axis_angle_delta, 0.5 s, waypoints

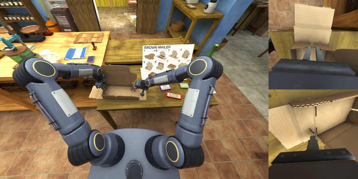R 531 1 50, 35 47 -81, 0 86 50, 0. L 509 290 62, 5 1 -100, 100 0 5, 17. Base. Head 2 54. Camera 43 2 705, 58 2 -81, 4 -100 0

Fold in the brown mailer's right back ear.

right position: -0.5 5.4 0.1; rotation: -0.99 -0.14 -0.03 20.0; gripper: 0.0
left position: -0.1 -0.1 -1.4; rotation: -0.60 0.79 -0.13 0.9; gripper: 1.7
base: 0.0 0.0 -0.1
head: 0.1 0.0
